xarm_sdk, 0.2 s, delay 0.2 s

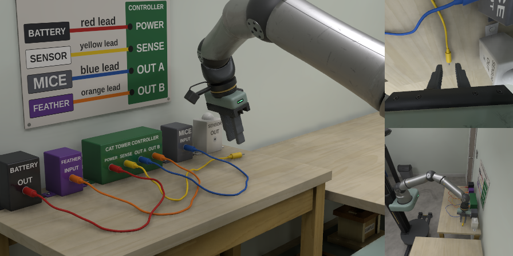R 677 -261 56, -6 -29 -96, 98 -20 0, 26. Base. Camera -251 847 419, 68 -70 -23, -72 -70 0
arm.set_servo_cartesian([677.0, -261.0, 55.6, 179.7, 17.3, 78.2])
arm.set_gripper_position(201)
base.move(0.0, 0.0, 0.0)

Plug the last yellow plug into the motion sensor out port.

arm.set_servo_cartesian([677.8, -260.3, 28.8, 179.7, 17.3, 78.2])
base.move(0.0, -0.1, 0.0)
